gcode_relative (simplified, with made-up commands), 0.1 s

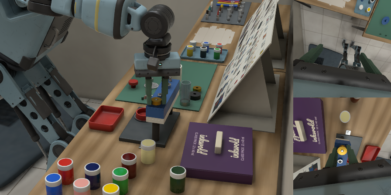R 579 -554 135, 0 0 -100, -93 -36 0, 27. L 353 238 356, 0 0 -100, 0 -100 0, 110. Camera 849 -1649 703, -23 86 -45, 96 26 1

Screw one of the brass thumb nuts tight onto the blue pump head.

T1 G91 G1 X-0.1 Y-0.1 Z0.0 A0.4 B-0.3 C-11.5 S19.1
